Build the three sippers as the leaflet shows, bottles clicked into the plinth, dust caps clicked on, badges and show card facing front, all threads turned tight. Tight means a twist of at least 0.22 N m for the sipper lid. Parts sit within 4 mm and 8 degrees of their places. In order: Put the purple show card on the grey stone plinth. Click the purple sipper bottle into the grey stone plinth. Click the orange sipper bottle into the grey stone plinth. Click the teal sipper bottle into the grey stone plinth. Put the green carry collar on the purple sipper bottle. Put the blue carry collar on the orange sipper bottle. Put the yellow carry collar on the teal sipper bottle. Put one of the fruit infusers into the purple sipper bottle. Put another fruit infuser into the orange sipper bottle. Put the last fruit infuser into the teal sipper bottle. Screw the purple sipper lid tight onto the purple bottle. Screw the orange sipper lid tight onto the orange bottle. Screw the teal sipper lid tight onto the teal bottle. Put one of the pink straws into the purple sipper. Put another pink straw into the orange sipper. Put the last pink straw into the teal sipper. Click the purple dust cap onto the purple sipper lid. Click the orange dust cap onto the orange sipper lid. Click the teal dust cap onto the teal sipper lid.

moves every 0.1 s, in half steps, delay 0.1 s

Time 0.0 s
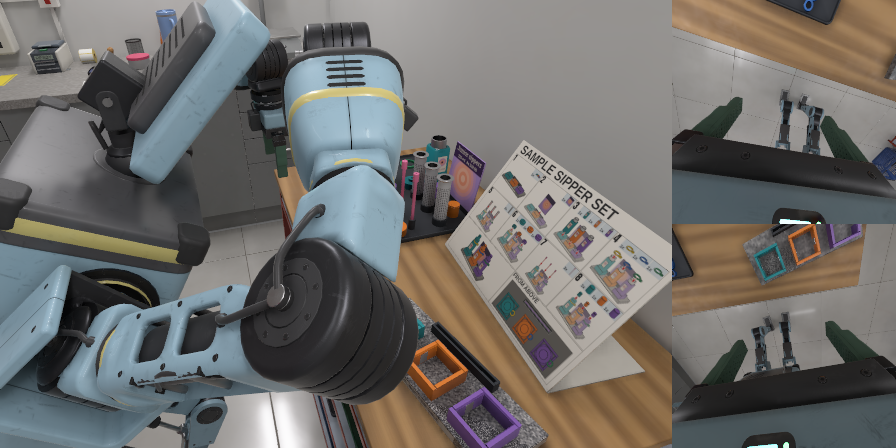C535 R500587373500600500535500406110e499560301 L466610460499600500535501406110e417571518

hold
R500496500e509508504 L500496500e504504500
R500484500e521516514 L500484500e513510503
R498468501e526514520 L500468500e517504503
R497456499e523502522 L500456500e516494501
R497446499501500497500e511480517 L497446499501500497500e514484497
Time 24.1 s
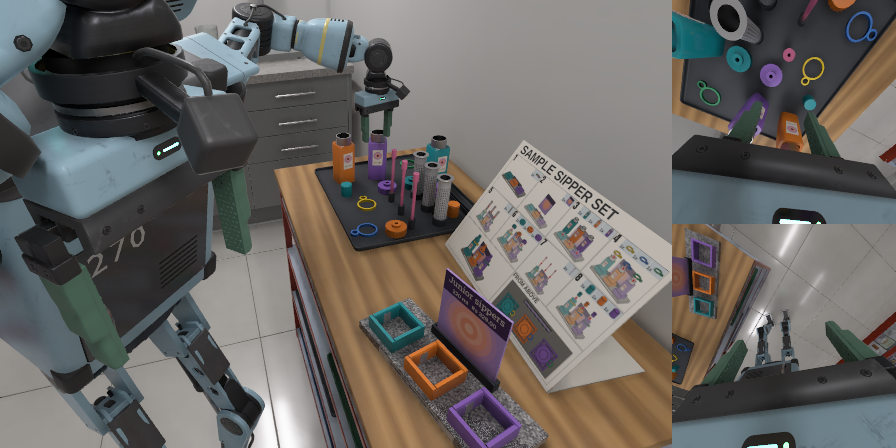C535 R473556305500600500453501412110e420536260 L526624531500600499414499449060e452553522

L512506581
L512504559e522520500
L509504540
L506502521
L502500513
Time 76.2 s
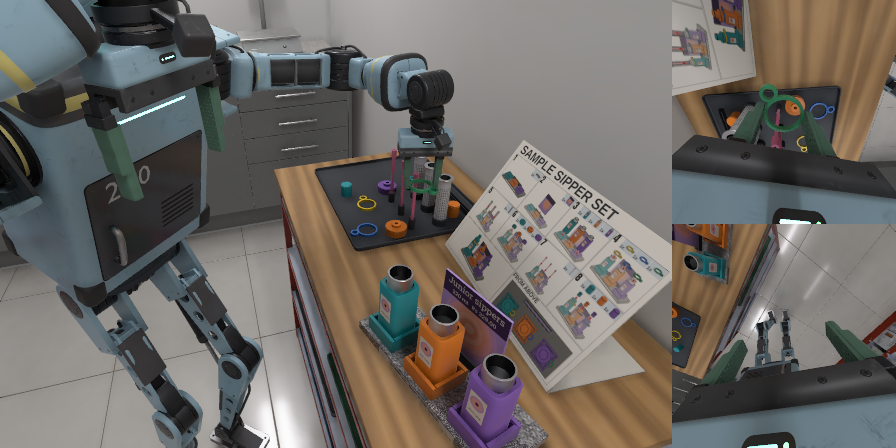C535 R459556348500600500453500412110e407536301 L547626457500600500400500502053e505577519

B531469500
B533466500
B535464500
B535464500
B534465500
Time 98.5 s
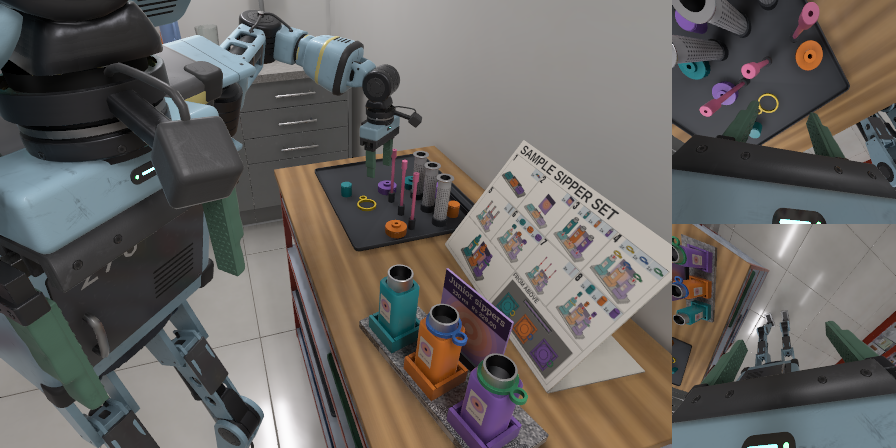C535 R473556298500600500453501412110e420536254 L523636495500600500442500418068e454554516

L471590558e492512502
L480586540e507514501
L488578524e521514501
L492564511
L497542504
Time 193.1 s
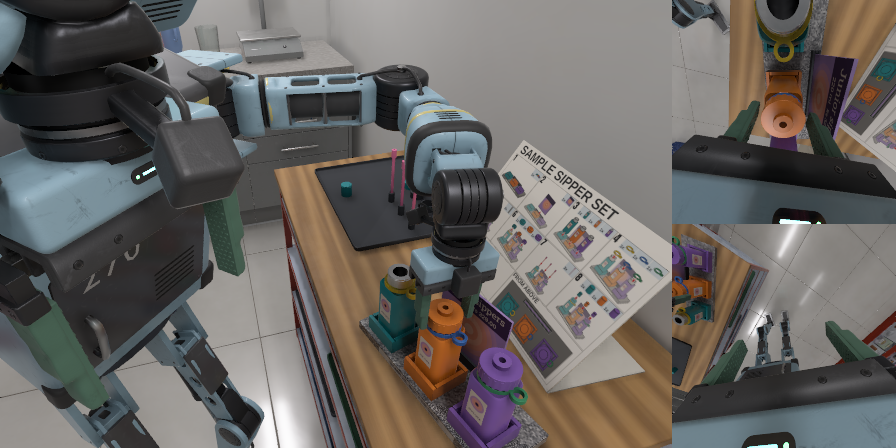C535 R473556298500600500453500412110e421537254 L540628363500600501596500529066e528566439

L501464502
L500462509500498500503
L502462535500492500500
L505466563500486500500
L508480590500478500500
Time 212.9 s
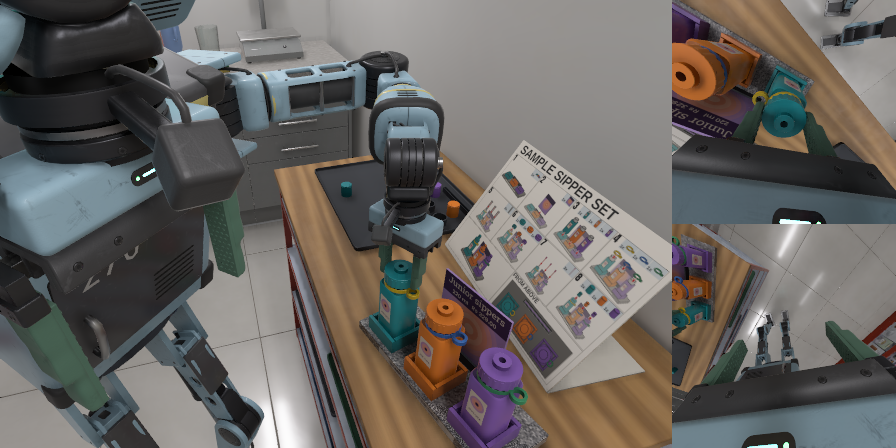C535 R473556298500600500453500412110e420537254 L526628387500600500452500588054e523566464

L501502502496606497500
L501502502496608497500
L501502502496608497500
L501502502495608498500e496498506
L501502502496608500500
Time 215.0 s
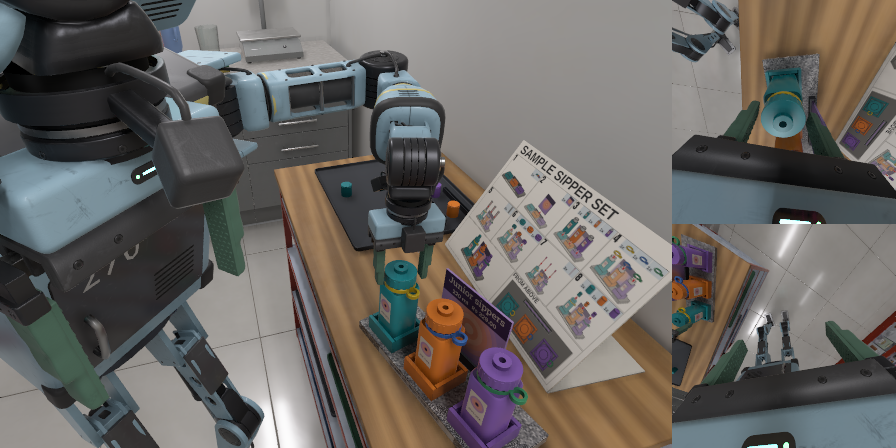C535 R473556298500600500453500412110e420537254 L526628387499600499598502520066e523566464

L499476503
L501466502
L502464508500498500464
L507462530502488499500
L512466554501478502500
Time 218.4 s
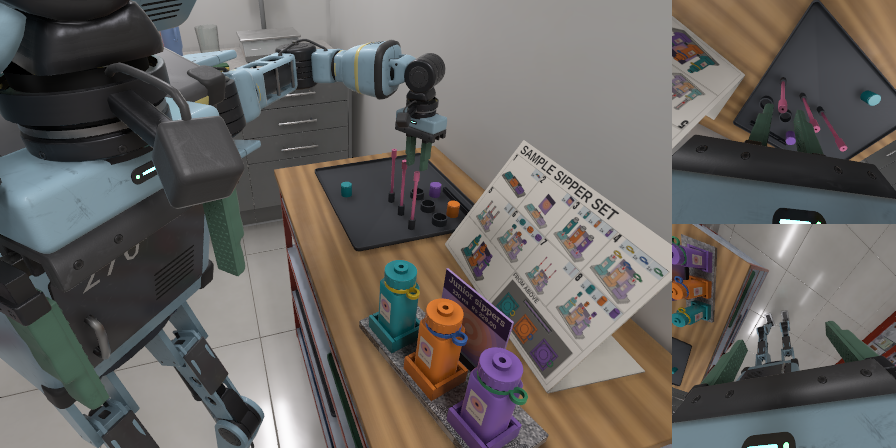C535 R473556298500600500453500412110e420537254 L546623479500600500435500576030e476570511

L503530501
L502532499
L500526500
L500520500
L500512500
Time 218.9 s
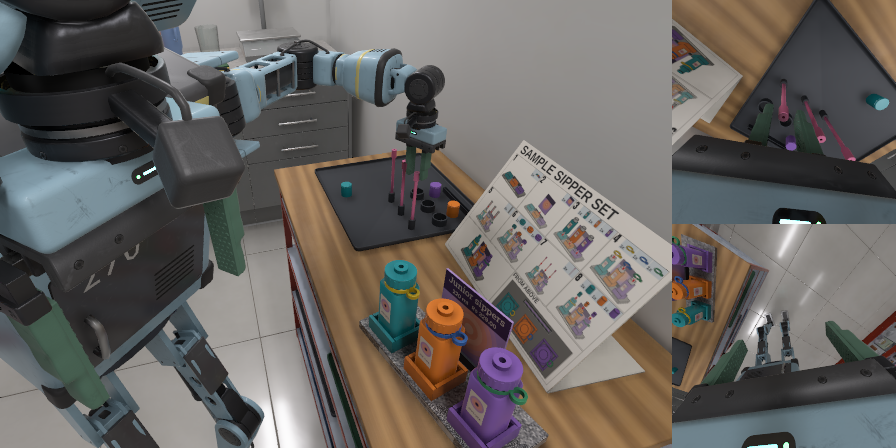C535 R473556298500600500453500412110e420537254 L546630479499600500434500576030e477570511

L500506500
L500504500
L500502500
hold
L500498500500498500470
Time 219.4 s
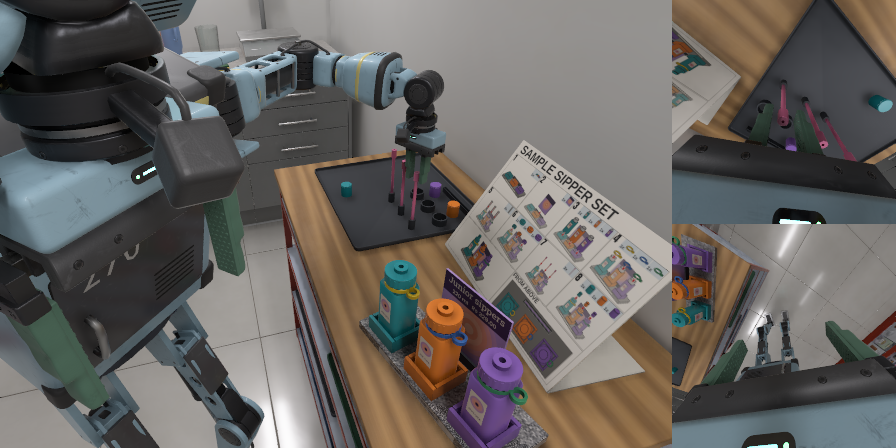C535 R473556298500600500453500412110e420537254 L546631479500600500434500575030e477570511

hold
L500500500
hold
hold
hold
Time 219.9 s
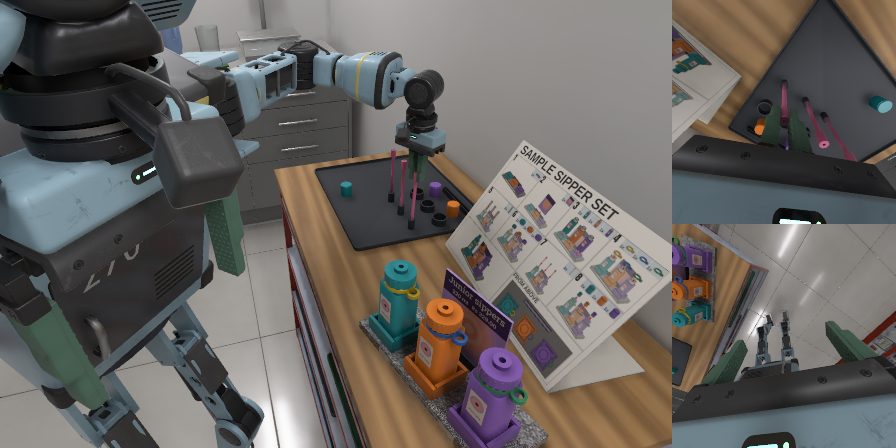C535 R473556298500600500453500412110e420537254 L546631479500600500434500575012e477570511

hold
hold
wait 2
L500488500
L500476500
L500466500
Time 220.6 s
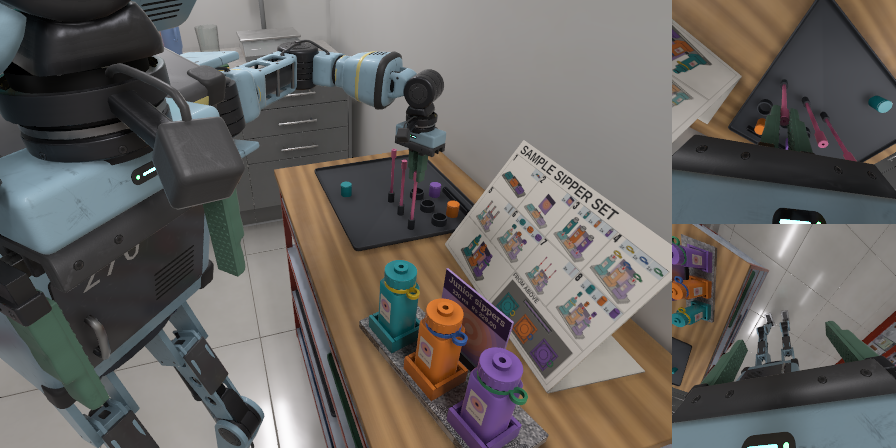C535 R473556298500600500453500412110e420537254 L546630479500600500434500575012e477570511

L499462498
L503458492
L507456483500494500500
L519454459500484500500
L531452433500474500500
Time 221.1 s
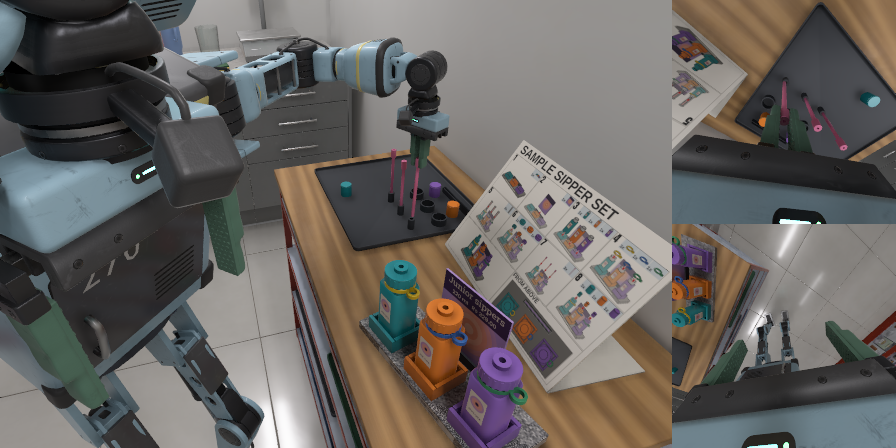C535 R473556298500600500453500412110e420537254 L548619476500600500431500573012e480569510

L536458412501462502500
L536466403499452503500
L532468400498446501500
L529468400498440501500
L526468401498434501500e566478444
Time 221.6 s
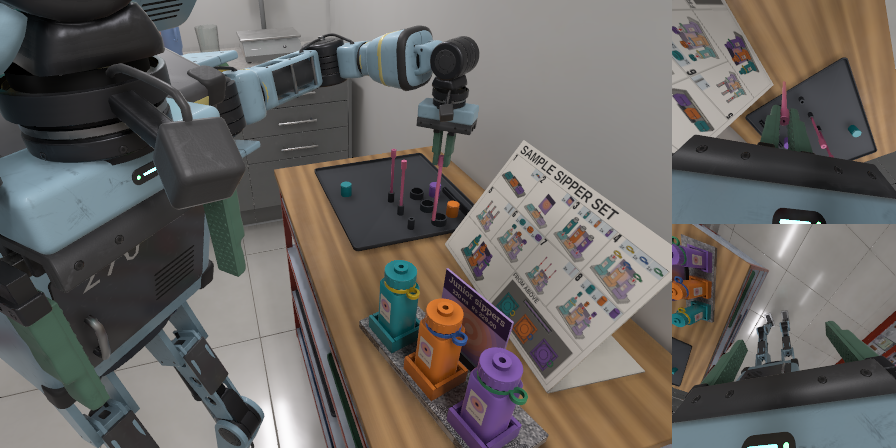C535 R473556298500600500453500412110e420537254 L557608452499600500408500539012e499565498

L523470400498430501500e558476443
L517470401497428499500e550474445
L512472404496428500500e546480445
L509472408496428502500
L508472406496428502500
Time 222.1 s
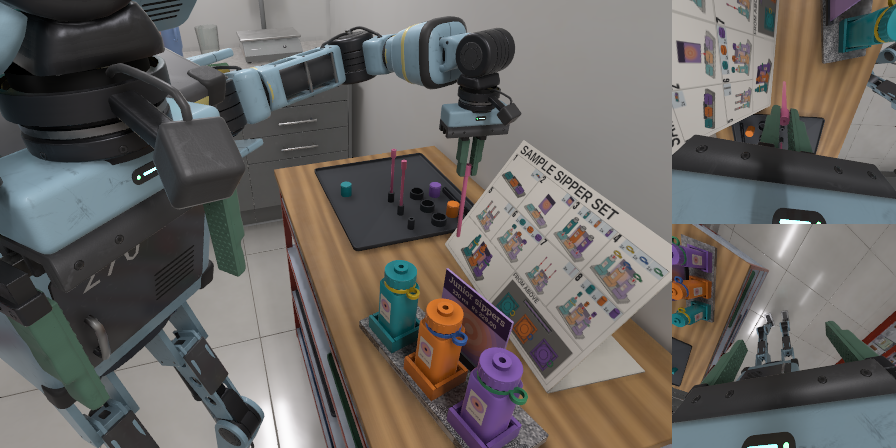C535 R473556298500600500453500412110e421537254 L562600423500600498405499469012e513559482

L506472407496428502500
L503472404497428504500
L502472402498428505500
L501472401500428504500e531472416
L500472399503428505500e523466414
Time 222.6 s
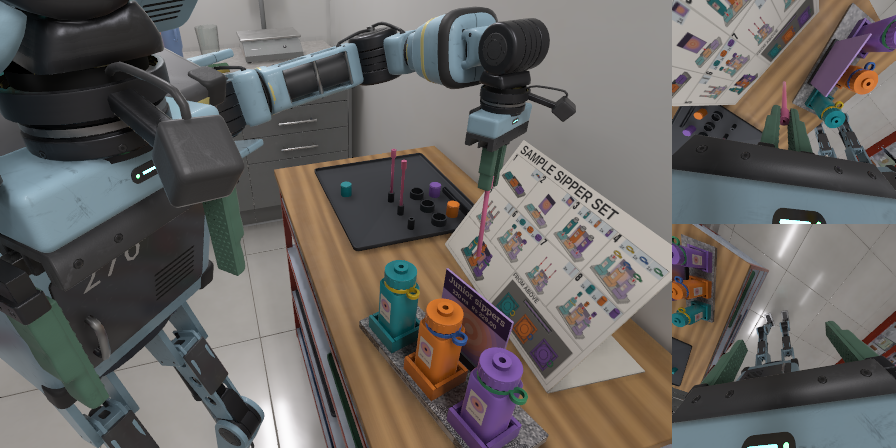C535 R473556298500600500453500412110e421537254 L563592398499600497444497417012e522554462

L496472396503430505500
L492472396502432504500
L489472395502434504500
L486474395502436504500
L482478395501438502500
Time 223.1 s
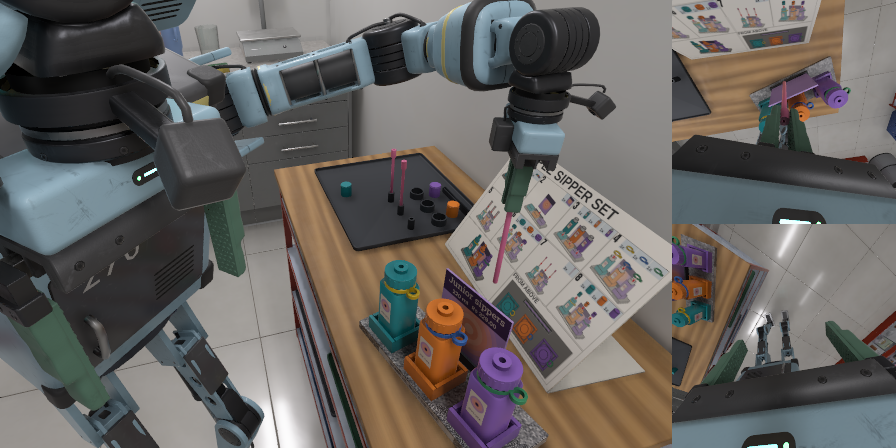C535 R473556298500600500453500412110e420537254 L561585372497600499498498400012e526547436

L480484396500442500500e490478406
L477490399500450500500e485480409
L478498413501460502500
L480506427501470502500
L487506448500480500500
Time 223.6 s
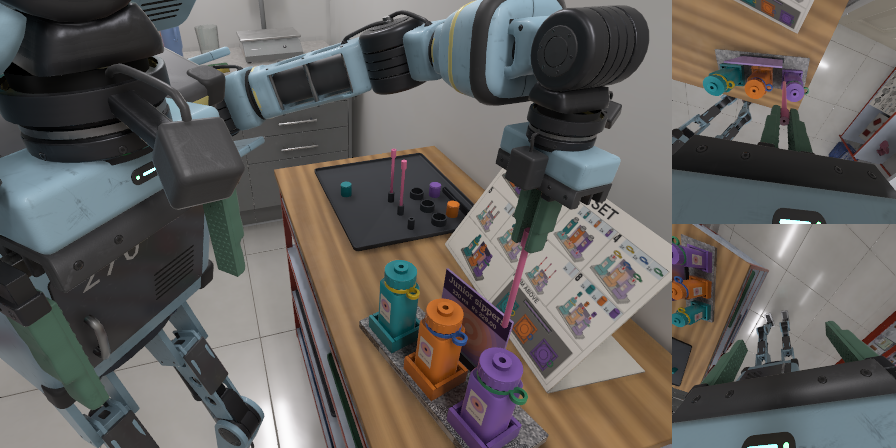C535 R473556298500600500453500412110e420537254 L555583347497600499543500410012e522543413

L490508467500488500500
L494506480500494500500
L496504488
L497500495499498498500
L500500500
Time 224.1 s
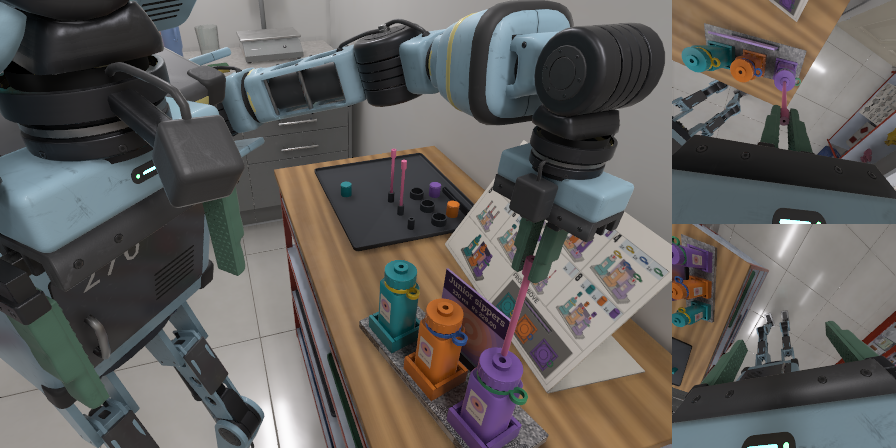C535 R473556298500600500453500412110e420537254 L553584339498600499550500414012e521544408

hold
L500500500
hold
hold
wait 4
L501506502499500503500
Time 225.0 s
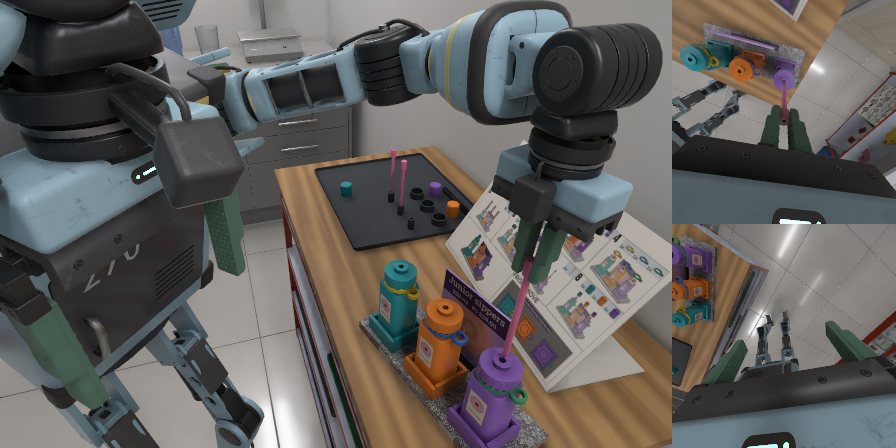C535 R473556298500600500453500412110e420537254 L553584339498600498551500414012e521544408

L501510502
L501514502499500503500
L500514500
L500510500
L500506500
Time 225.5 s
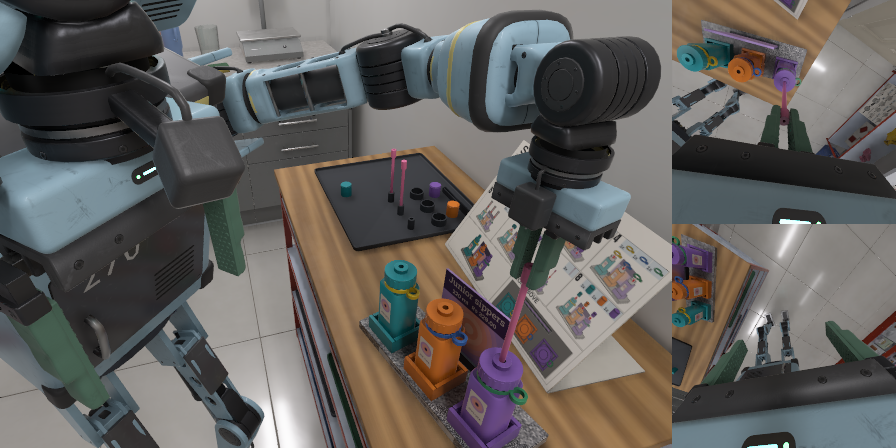C535 R473556298500600500453500412110e420537254 L553587340496600498550500414012e521546409

hold
hold
hold
L500516500
L500532500
L500558500
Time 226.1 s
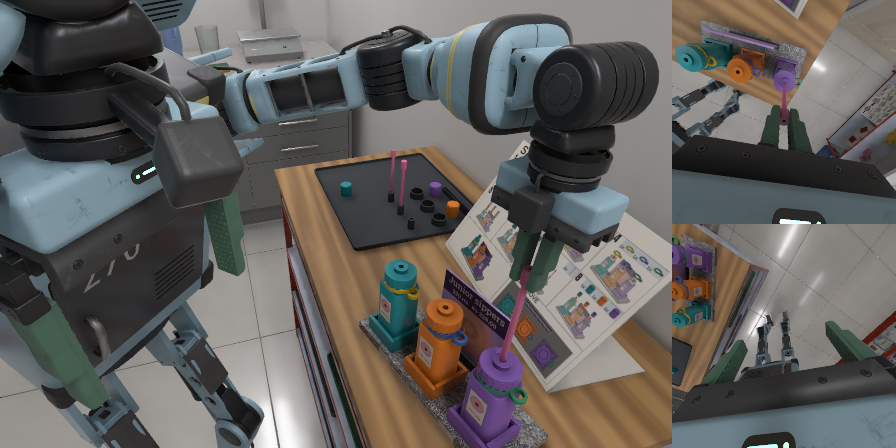C535 R473556298500600500453500412110e420537254 L553590340496600498550500414012e522548409

L500576500e511530512
L500588500e510534511
L500586500
L499580498
L500574500
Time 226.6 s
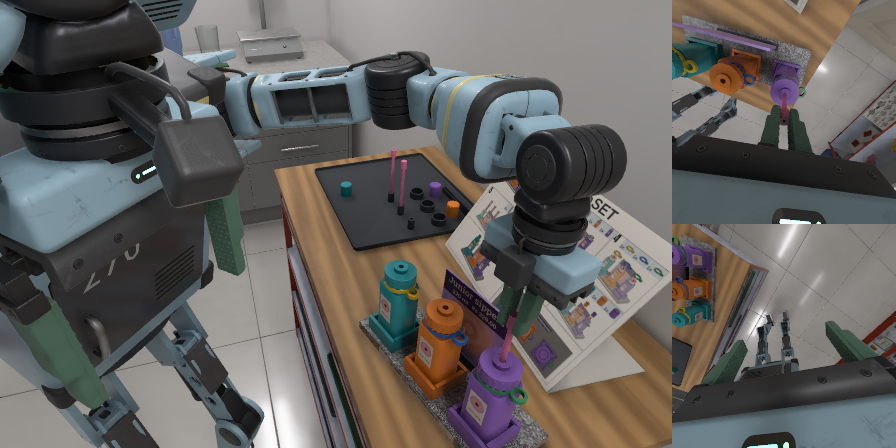C535 R473556298500600500453500412110e420537254 L553612339496600498550500414012e525558411

L500554500
L500536500
L500518500
L500512500
hold
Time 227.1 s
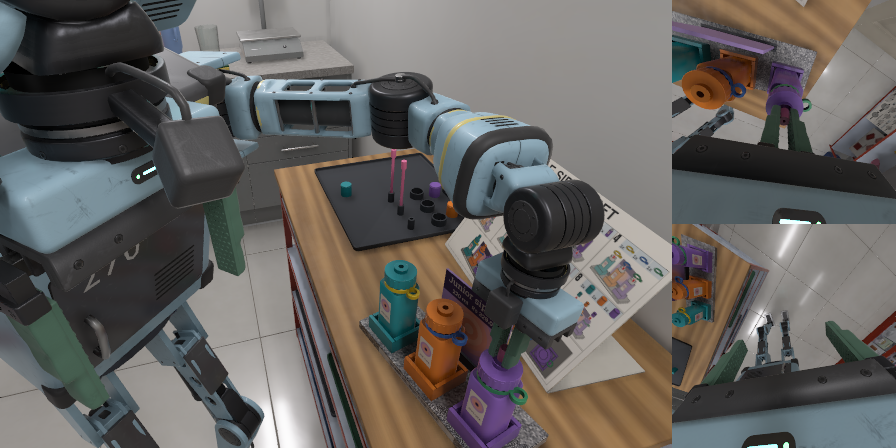C535 R473556298500600500453500412110e420537254 L553621339496600498550500414012e525562411

hold
hold
hold
L500504500500500500514
hold
hold
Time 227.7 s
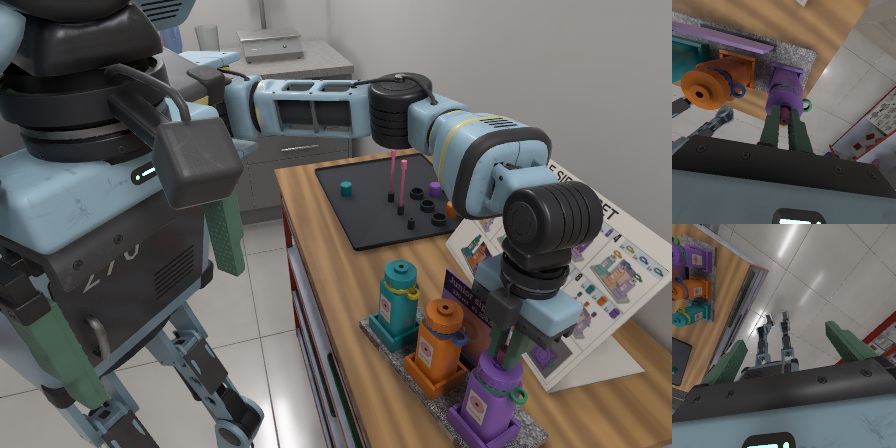C535 R473556298500600500453500412110e420537254 L553622339496600498550500414026e525563411

hold
hold
hold
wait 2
L500488500
L501476502
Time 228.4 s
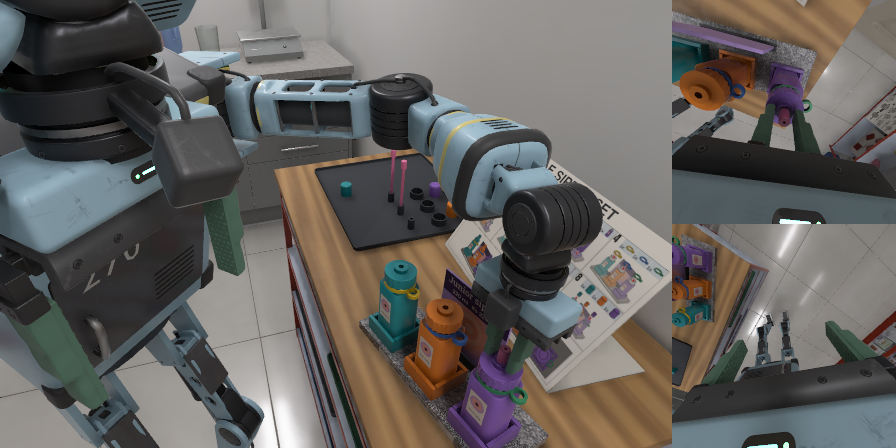C535 R473556298500600500453500412110e420537254 L553621339496600498550500414026e525562412

L500464504
L498464514500500500504e502474517
L496466545
L496474576
L494488598
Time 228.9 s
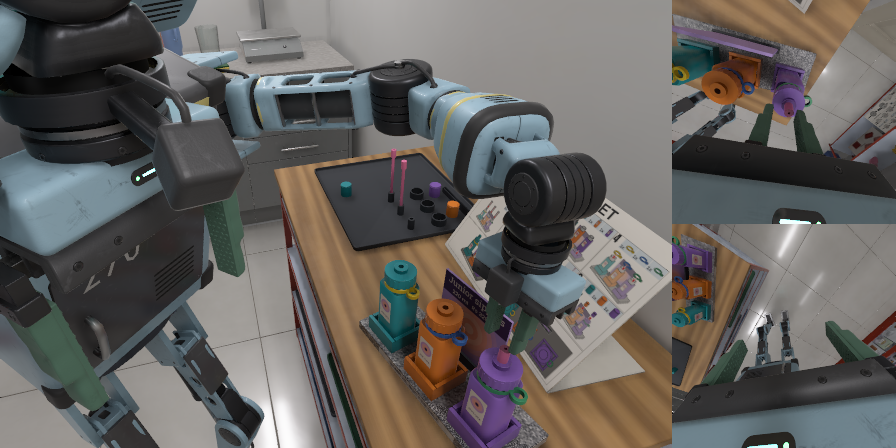C535 R473556298500600501453501412110e421537254 L553613346497600498550500414030e527557422

L492502607
L491508610e498500611
L492508612502498499500
L490510613
L490512613
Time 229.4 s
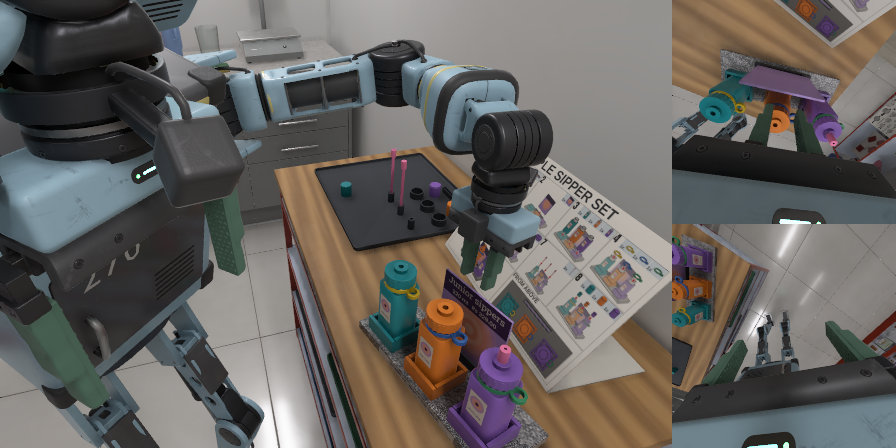C535 R473556298500600501453501412110e420537254 L550614378497600498551499414030e526557451

L490510613
L491508610502500499500e463504598
L491508610
L491508610
L492510612
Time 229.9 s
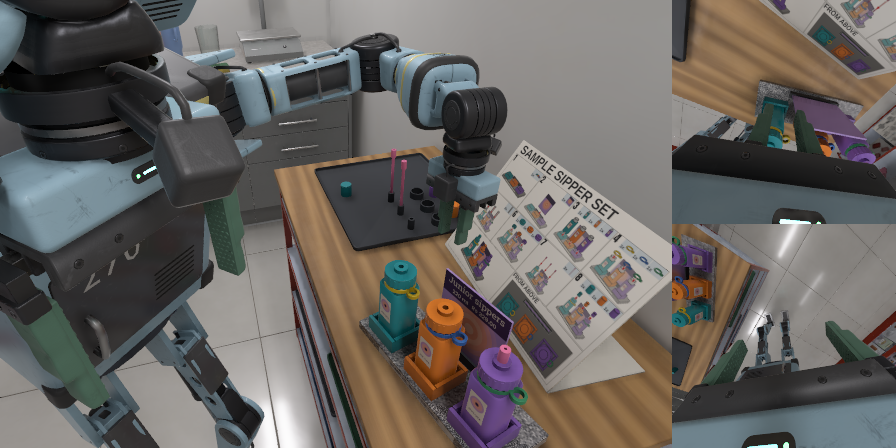C535 R473556298500600501453501412110e420537254 L548616408498600498551500414030e516561478

L492508612502500499500
L492508612
L491510610502500499500
L491510610
L491508610502498499500
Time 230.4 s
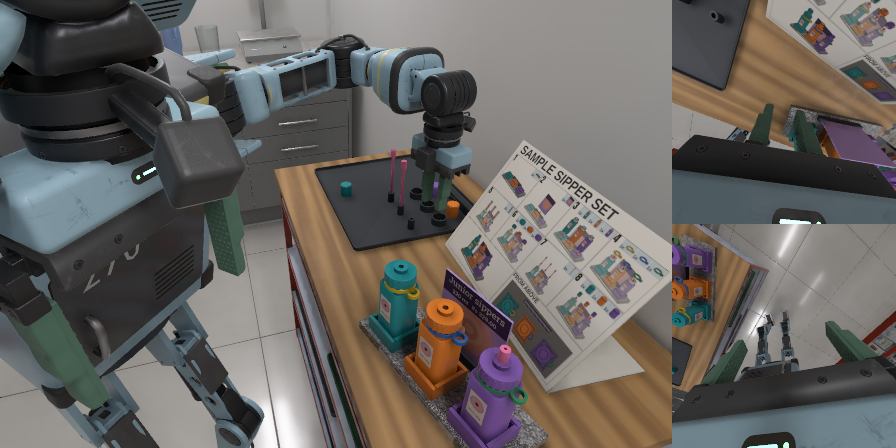C535 R473556298500600500453501412110e420537254 L546618434499600499551500414030e498566498

L491508610
L492510612502500499500
L492508612
L491508610502500499500e434520534
L491510610e439522529
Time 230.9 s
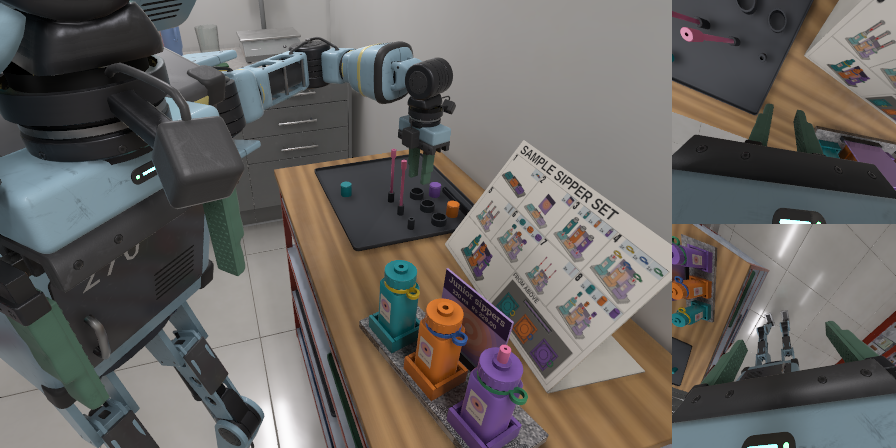C535 R473556298500600500453501412110e421537254 L544620464499600499551500414030e480570510

L490510608e446522521
L494504598e450510517
L493510582502500499500
L496504558
L498500539
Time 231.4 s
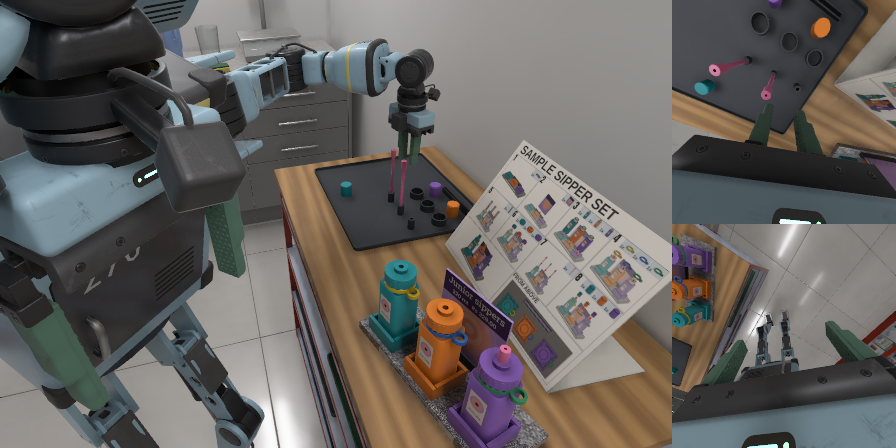C535 R473556298500600500453500412110e421537254 L541622491500600499551500414030e468573514

L498502523
L500502513
hold
hold
hold
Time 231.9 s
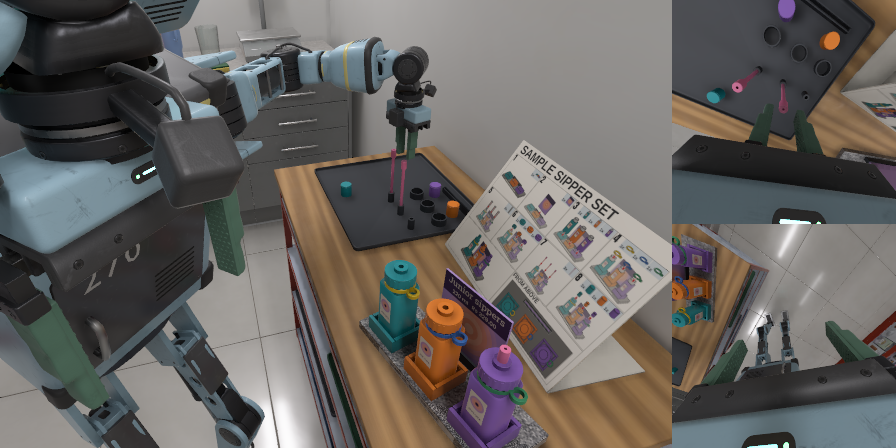C535 R473556298500600500453500412110e421537254 L541623494500600500551500414030e467573514

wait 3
L498508501
L497520499
L497530499
L498534501
L498528501
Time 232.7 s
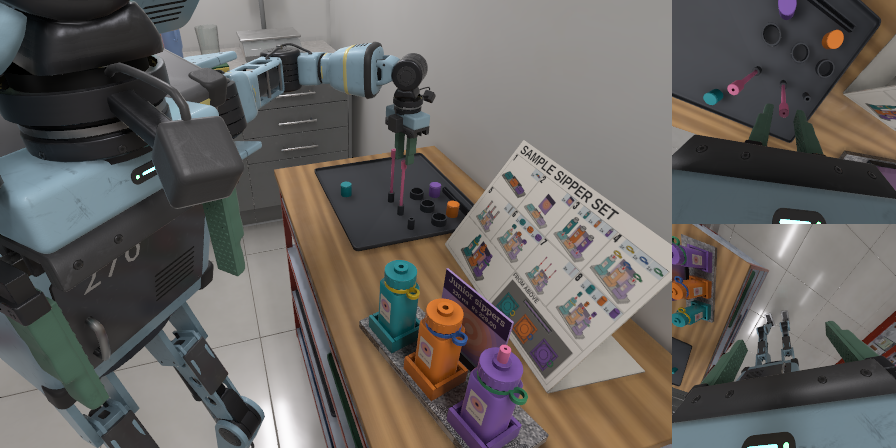C535 R473556298500600500453500412110e421537254 L541629494500600500551500414030e466573514

L500520500
L500512500
hold
L500502500
L500502500500500500470
hold
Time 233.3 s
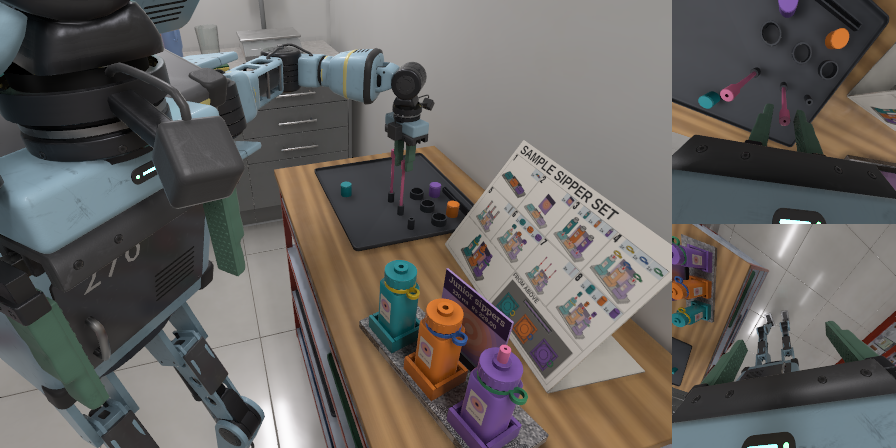C535 R473556298500600500453500412110e421537254 L541631494500600500551500414030e466573514

L500500500
hold
hold
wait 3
L500488500e500506500
L500474500e500506500
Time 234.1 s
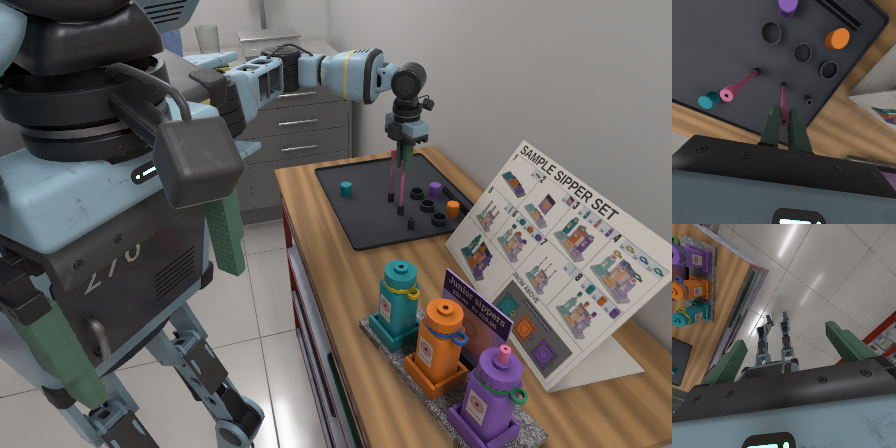C535 R473556298500600500453500412110e421537254 L541630494500600500551500414012e466573514

L500464500e500502500
L499460498
L499456489
L501452475
L499452446
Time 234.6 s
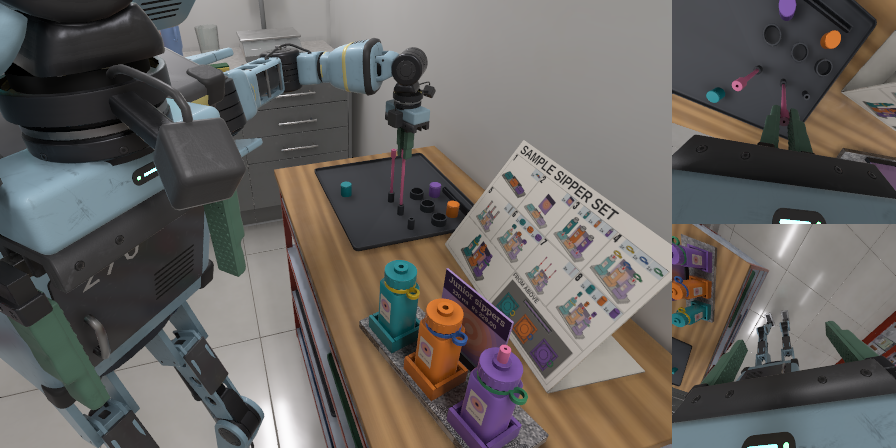C535 R473556298500600500453500412110e420537254 L541621493500600500551500414012e467573514

L498454418
L500460399
L501466392
L500470390
L498470391498502501500
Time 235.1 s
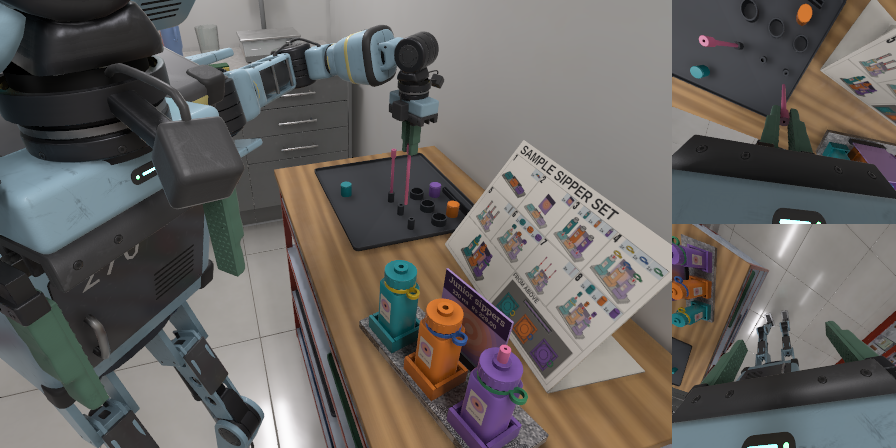C535 R473556298500600500453500412110e420537254 L541610469500600501551500414012e479569510

L496468392
L495468390497500499500
L495466390494500496500
L493466389489500497500
L493466391488500495500
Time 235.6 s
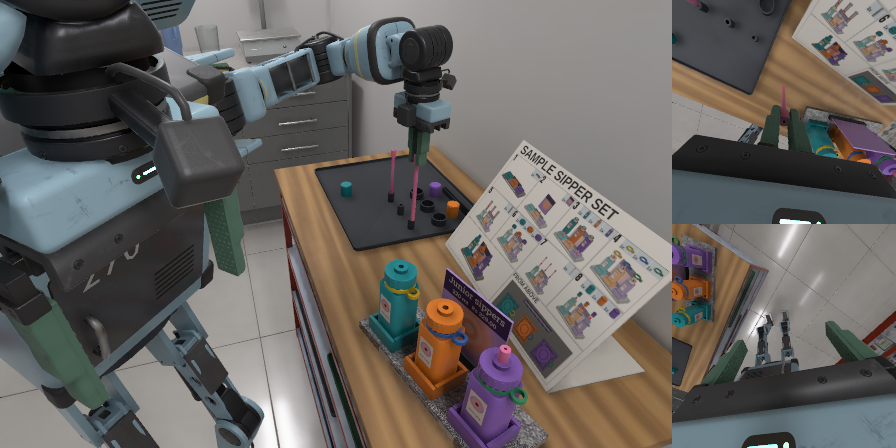C535 R473556298500600500453500412110e420537254 L539600437502600496551496414012e496564500

L495466390489502497500e558470450
L497466389491502500500e560464438
L502466391e562462428
L502468391499500503500
L502470391
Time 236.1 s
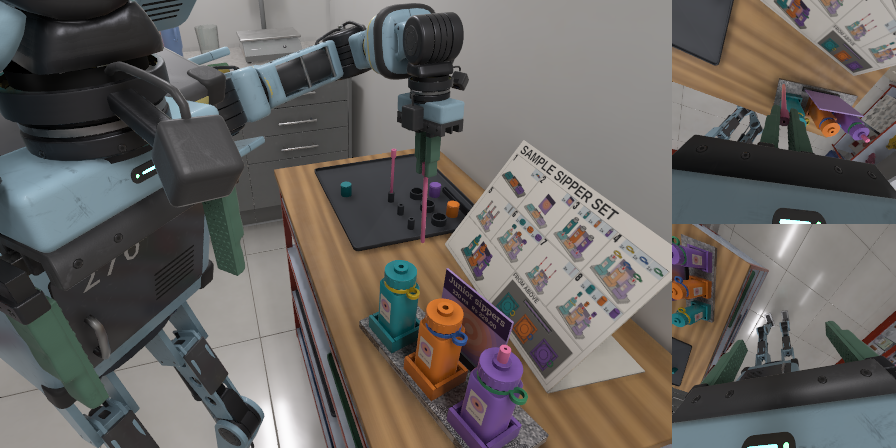C535 R473556298500600500453500412110e421537254 L539592410503600491550491414012e512555482

L503470393504500503500
L502472394508500503500
L502474394510500502500e538464386
L502476395510500502500e527462383
L503484404e518474399
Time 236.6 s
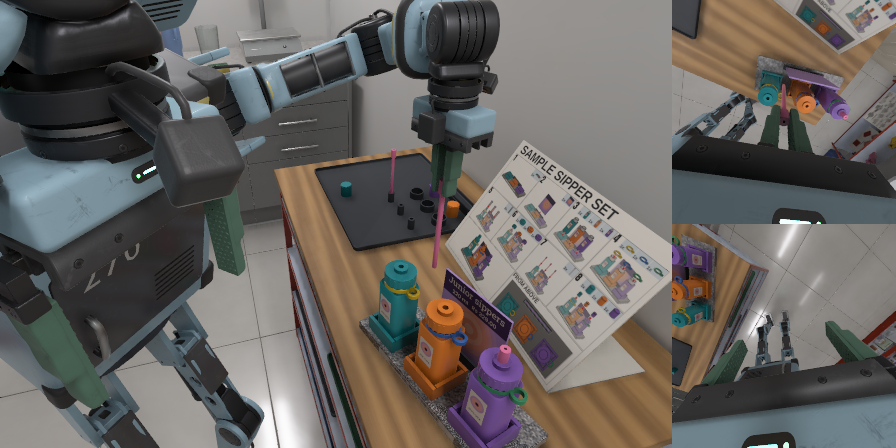C535 R473556298500600500453500412110e420536254 L540584381501600497551497414012e523546453

L501496419503500501500e510484418
L501502441
L500504460
L500504478
L499504489
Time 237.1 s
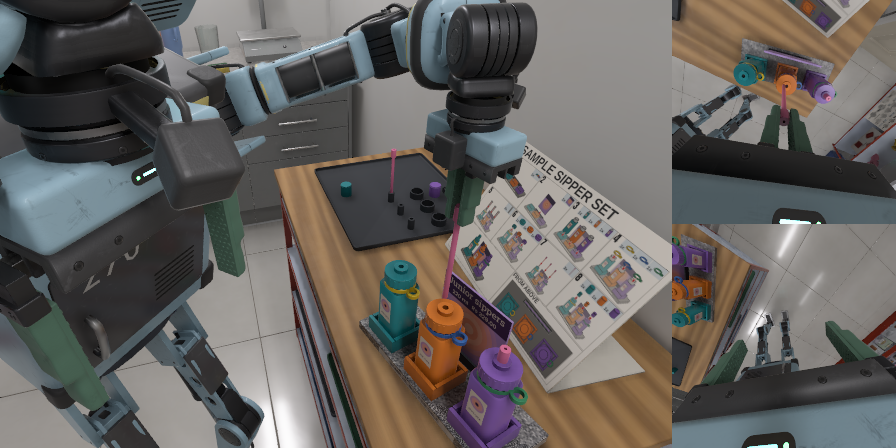C535 R473556298500600500453500412110e420537254 L540584364500600500551500414012e525544438

L500502496
hold
hold
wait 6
L501506502
L503512501
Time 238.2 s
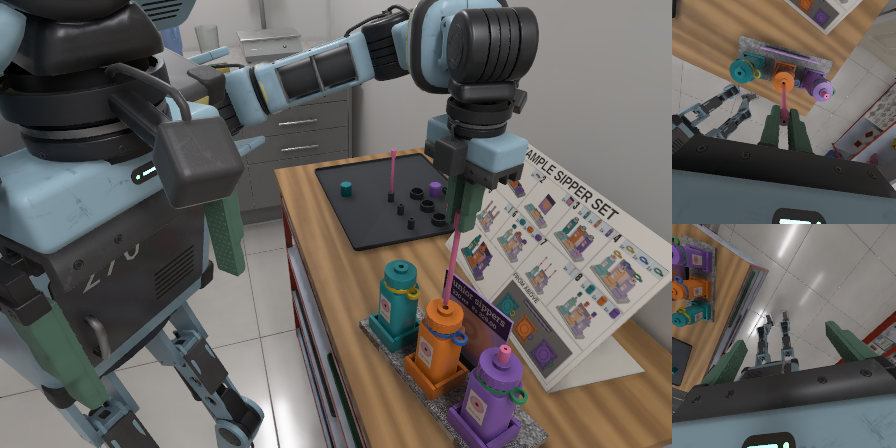C535 R473556298500600500453500412110e420537254 L540584363500600500551500414012e525544438

L503516501
L500514500
L500510500
L500506500
hold
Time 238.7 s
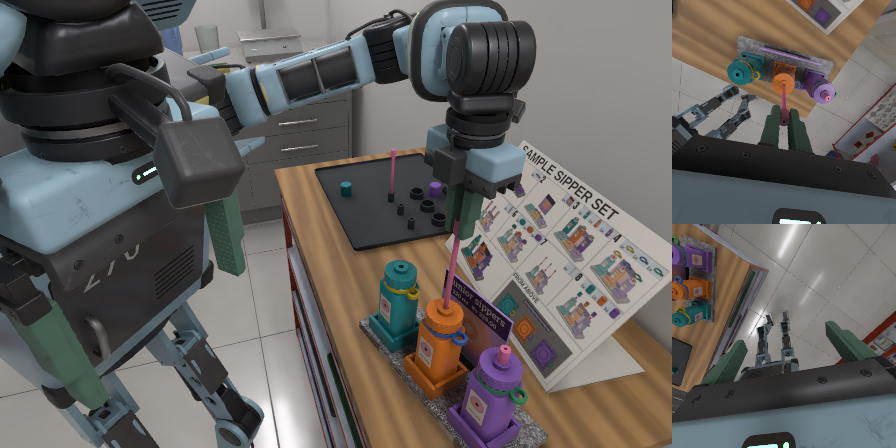C535 R473556298500600500453500412110e420537254 L540587363500600500551500414012e525546438

hold
hold
L500514500
L500532500
L500558500
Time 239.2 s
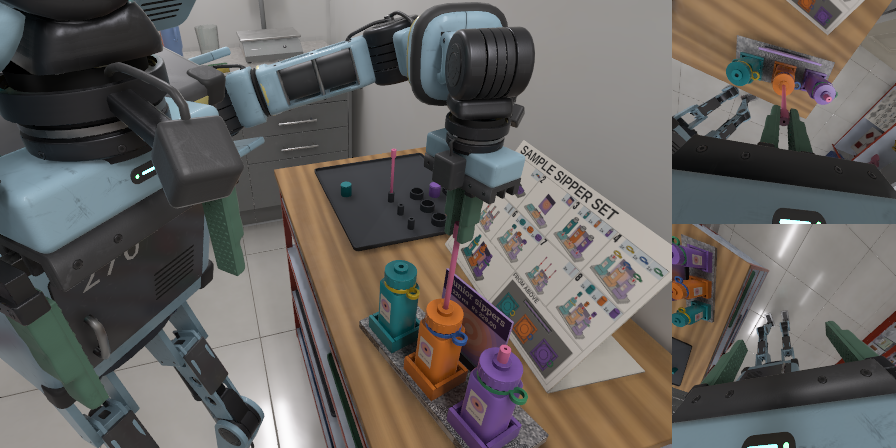C535 R473556298500600500453500412110e420537254 L540592363500600500551500414012e526547438

L500576500
L500588500
L500586500e506534504
L499580498e504528500
L499572498
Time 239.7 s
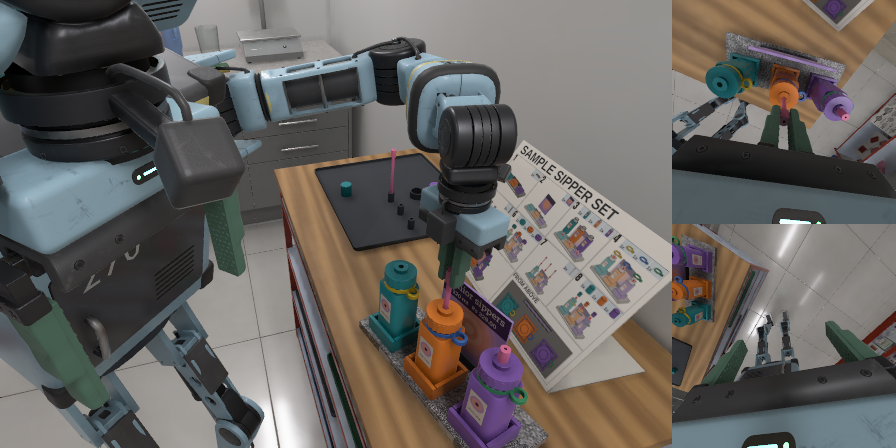C535 R473556298500600500453500412110e421537254 L540612363500600500551500414012e528557439

L500554500
L500536500
L500518500
L498510501
L500504500
